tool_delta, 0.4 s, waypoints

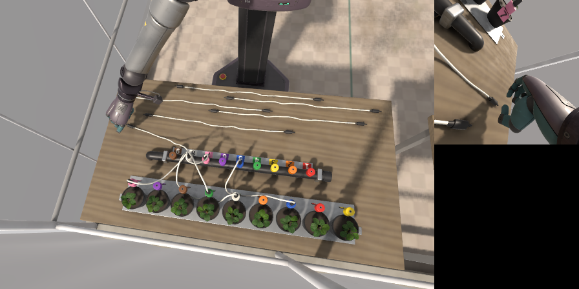R -416 866 389, -34 93 15, -40 0 -92, 9, tips 18 30 106, 18 65 108, 6 43 75, -10 40 66, -21 39 60. Base. Camera 909, -7 95 32, 100 7 0

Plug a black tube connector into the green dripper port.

R522501541500499500501t500500500i500500500m500500499l499500499
